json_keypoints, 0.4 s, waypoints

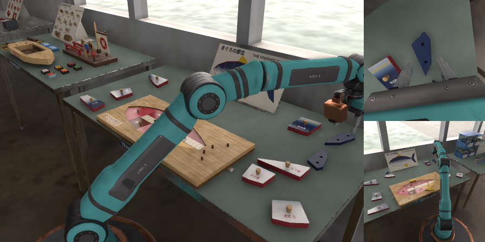R 771 -655 66, 0 0 -100, -43 -90 0, 58. Base. Camera -371 -709 663, 72 49 -49, 55 -83 -3
{"arm": {"points": [771.4, -654.8, 186.0, 788.0, -619.8, 66.0, 754.3, -689.7, 66.1]}, "base": [0.0, 0.0, 0.000]}

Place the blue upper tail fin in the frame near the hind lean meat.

{"arm": {"points": [772.6, -653.7, 133.8, 789.1, -618.7, 13.7, 755.5, -688.6, 13.8]}, "base": [0.2, -0.1, 0.000]}
